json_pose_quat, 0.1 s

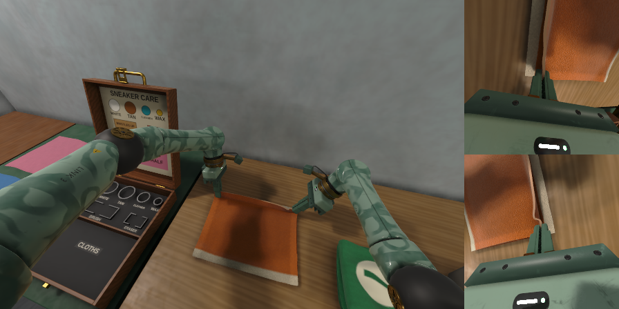R 572 -77 34, -12 53 -84, 99 1 -14, 3. L 555 201 35, -26 -17 -95, -97 0 26, 3. Base. Head 17 40. Camera 152 25 592, 73 23 -65, 29 -96 0
{"right": {"position": [0.572, -0.077, 0.034], "rotation": [0.241, -0.688, -0.669, -0.145], "gripper": 0.003}, "left": {"position": [0.555, 0.201, 0.035], "rotation": [0.153, 0.708, -0.689, -0.032], "gripper": 0.003}, "base": [0.000, 0.000, 0.000], "head": [0.299, 0.701]}

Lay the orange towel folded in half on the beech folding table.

{"right": {"position": [0.575, -0.077, 0.031], "rotation": [0.236, -0.688, -0.671, -0.147], "gripper": 0.000}, "left": {"position": [0.558, 0.201, 0.030]}}
